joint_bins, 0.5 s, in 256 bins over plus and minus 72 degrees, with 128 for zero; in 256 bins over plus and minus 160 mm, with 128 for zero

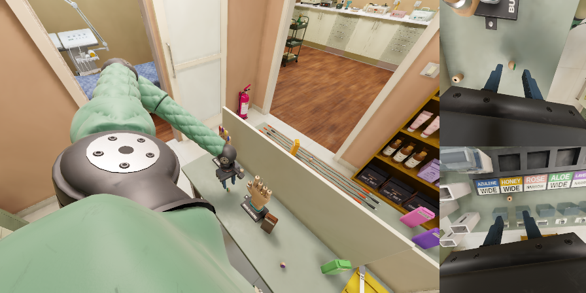R joints 78 57 -99 57 -85 70 -9, 865 -715 1015, -1 0 -100, -15 99 1, 39. L joints 68 80 -115 125 61 -49 -44, 434 421 894, -2 -14 -99, -99 13 0, 40. Torso joints 917. Base. Head 53 46. Camera 111 64 1676, 41 55 -72, 80 -60 -1

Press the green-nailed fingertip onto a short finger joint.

113 115 131 102 134 118 128 91 128 128 128 128 128 128 128 94 128 128 128 128 128 128
